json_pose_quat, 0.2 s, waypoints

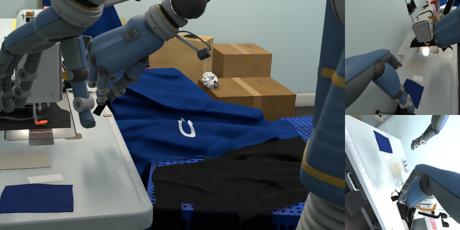R 615 308 885, 52 -25 -82, 42 91 0, 0, tips 25 59 198, 30 84 201, 11 72 101, -19 69 90. L 526 596 945, 0 0 -100, -100 0 0, 154, tips 26 17 196, 37 -167 198, 7 -168 200, -22 -169 194. Camera -218 1387 1297, 48 -82 -32, -85 -52 4
{"right": {"position": [0.615, 0.308, 0.885], "rotation": [0.292, 0.207, 0.931, -0.067], "gripper": 0.000, "thumb": [0.025, 0.059, 0.198], "index": [0.030, 0.084, 0.201], "middle": [0.011, 0.072, 0.101], "ring": [-0.019, 0.069, 0.090]}, "left": {"position": [0.526, 0.596, 0.945], "rotation": [0.001, 0.708, -0.706, 0.000], "gripper": 0.154, "thumb": [0.026, 0.017, 0.196], "index": [0.037, -0.167, 0.198], "middle": [0.007, -0.168, 0.200], "ring": [-0.022, -0.169, 0.194]}}

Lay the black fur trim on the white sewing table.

{"right": {"position": [0.622, 0.356, 0.862], "rotation": [0.296, 0.204, 0.931, -0.054], "gripper": 0.001, "thumb": [0.028, 0.074, 0.194], "index": [0.033, 0.068, 0.195]}, "left": {"rotation": [0.001, 0.708, -0.707, 0.000]}}
